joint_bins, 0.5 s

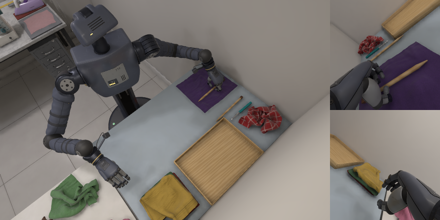R joints 32 44 -26 120 38 -57 23, 585 -176 922, 46 20 -86, 79 35 50, 35, tips 16 22 124, 21 72 125, 4 72 125, -12 72 121, -27 75 109. L joints -28 37 51 127 52 -82 4, 341 505 816, 4 1 -100, -97 -23 -4, 12, tips 17 -28 106, 17 -66 108, 7 -43 74, -10 -40 66, -21 -39 60. Torso joints 586. Base. Camera 844 -22 1835, -45 17 -88, 47 88 -8

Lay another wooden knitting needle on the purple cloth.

128 128 128 128 128 128 128 94 128 128 128 128 128 128 128 128 128 128 128 128 128 128 128 162 163 91 103 124 129 149 31 128 128 128 128 128 128 128 128 128 128 128 128 128 128 128 128 128 128 128
